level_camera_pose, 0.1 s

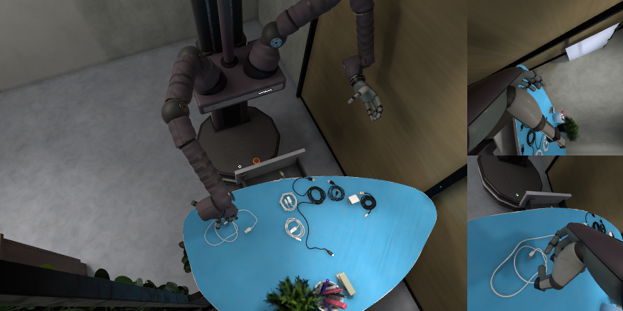R -116 1295 334, -5 93 -36, 56 32 76, 13, tips 16 21 122, 16 63 123, 7 35 80, -9 32 70, -22 31 62. L 489 1070 751, -41 -8 -91, -87 -27 42, 114, tips 15 24 137, 21 -109 141, 4 -109 141, -13 -110 136, -28 -111 118. Camera 2103, -5 89 45, 100 6 0
R471824334495593464556532576013t500500500i500500500m500500500r500500500l500500500 L622767438459492409413473542114t500500500i500500500m500500500r500500500l500500500

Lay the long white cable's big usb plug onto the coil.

R475821333491595471586522546013m500500499
